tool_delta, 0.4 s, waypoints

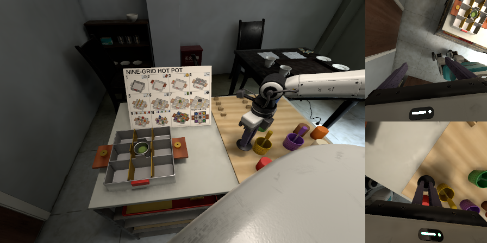R 257 483 369, 0 100 0, 82 0 57, 15. L -396 75 -73, 0 100 0, 82 0 57, 128. Base. Head -34 45. Camera 572, 0 70 71, 100 0 0

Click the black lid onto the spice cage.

R506490415500500500492 B500500500 E501500
